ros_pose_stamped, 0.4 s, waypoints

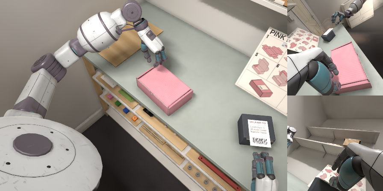R 665 -291 902, 76 57 -31, 25 19 95, 20, tips 21 38 153, 30 78 154, 6 78 154. L 744 307 931, -1 2 -100, -16 99 2, 20, tips 21 -38 153, 30 -78 154, 6 -79 155. Base. Camera 209 -253 1780, 36 44 -82, 71 -70 -7
right_pose: {position: {x: 0.6646, y: -0.2907, z: 0.9022}, orientation: {x: 0.362, y: 0.724, z: 0.524, w: 0.263}}
right_gripper: {position: 0.0204}
right_thumb: {thumb_x: 0.0214, thumb_y: 0.0376, thumb_z: 0.1534}
right_index: {index_x: 0.0298, index_y: 0.0783, index_z: 0.1545}
right_middle: {middle_x: 0.0058, middle_y: 0.0785, middle_z: 0.1545}
left_pose: {position: {x: 0.7443, y: 0.3069, z: 0.9314}, orientation: {x: 0.083, y: -0.997, z: -0.009, w: 0.005}}
left_gripper: {position: 0.0200}
left_thumb: {thumb_x: 0.0214, thumb_y: -0.0379, thumb_z: 0.1533}
left_index: {index_x: 0.0300, index_y: -0.0777, index_z: 0.1545}
left_middle: {middle_x: 0.0062, middle_y: -0.0787, middle_z: 0.1549}
base: {forward: 0.0000, left: 0.0000, turn_left: 0.000}

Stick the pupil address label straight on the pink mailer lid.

right_pose: {position: {x: 0.6994, y: -0.2973, z: 0.8787}, orientation: {x: 0.364, y: 0.723, z: 0.524, w: 0.263}}
right_gripper: {position: 0.0201}
right_thumb: {thumb_x: 0.0209, thumb_y: 0.0380, thumb_z: 0.1528}
right_index: {index_x: 0.0297, index_y: 0.0783, index_z: 0.1545}
right_middle: {middle_x: 0.0059, middle_y: 0.0788, middle_z: 0.1539}
left_pose: {position: {x: 0.7448, y: 0.3068, z: 0.9305}, orientation: {x: 0.084, y: -0.996, z: -0.010, w: 0.005}}
left_gripper: {position: 0.0203}
left_thumb: {thumb_x: 0.0209, thumb_y: -0.0373, thumb_z: 0.1530}
left_index: {index_x: 0.0300, index_y: -0.0779, index_z: 0.1545}
left_middle: {middle_x: 0.0062, middle_y: -0.0786, middle_z: 0.1549}
base: {forward: 0.0002, left: 0.0000, turn_left: 0.000}
